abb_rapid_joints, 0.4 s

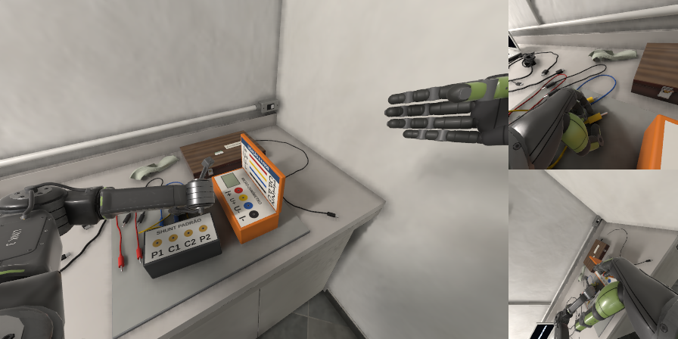R joints 76 48 -25 119 -78 74 -67, 383 -77 1358, -19 97 -14, 90 11 -42, 96, tips 15 -12 123, 21 106 124, 4 106 125, -13 107 122, -28 104 102. L joints 63 60 -83 113 -147 103 -23, 471 384 916, 42 6 -90, 12 -99 -1, 12, tips 18 -28 106, 18 -66 107, 6 -43 74, -9 -40 66, -21 -39 59. Torso joints 459. Base. Camera 104 29 1440, 74 26 -63, 33 -94 0
T_ROB_R: MoveAbsJ [75.7,47.6,-24.5,118.9,-78.4,73.5,-67.0], vmax, fine, tool0;
T_ROB_R: g_MoveTo 96.0;
T_ROB_R: Set_thumb [14.9,-12.0,123.1];
T_ROB_R: Set_index [21.1,105.6,124.2];
T_ROB_R: Set_middle [3.9,106.3,125.3];
T_ROB_R: Set_ring [-12.5,106.7,121.6];
T_ROB_R: Set_little [-28.2,104.4,102.2];
T_ROB_L: MoveAbsJ [63.2,60.4,-82.7,112.6,-146.7,103.1,-23.1], vmax, fine, tool0;
T_ROB_L: g_MoveTo 11.7;
T_ROB_L: Set_thumb [17.7,-27.9,106.3];
T_ROB_L: Set_index [17.7,-65.9,107.5];
T_ROB_L: Set_middle [6.4,-43.2,74.4];
T_ROB_L: Set_ring [-9.5,-39.7,66.2];
T_ROB_L: Set_little [-21.4,-39.1,59.5];
Set_torso [459.5];
Set_base [0.0,0.0,0.0];

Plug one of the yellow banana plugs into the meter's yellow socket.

T_ROB_R: MoveAbsJ [75.7,47.5,-24.6,118.8,-78.5,73.5,-67.0], vmax, fine, tool0;
T_ROB_L: MoveAbsJ [62.8,60.5,-82.9,112.0,-147.1,102.3,-23.1], vmax, fine, tool0;
T_ROB_L: g_MoveTo 11.9;
T_ROB_L: Set_thumb [17.6,-28.0,106.3];
T_ROB_L: Set_index [17.4,-66.4,107.4];
T_ROB_L: Set_middle [6.4,-43.3,73.7];
T_ROB_L: Set_ring [-9.5,-39.7,66.4];
T_ROB_L: Set_little [-21.1,-39.1,58.8];
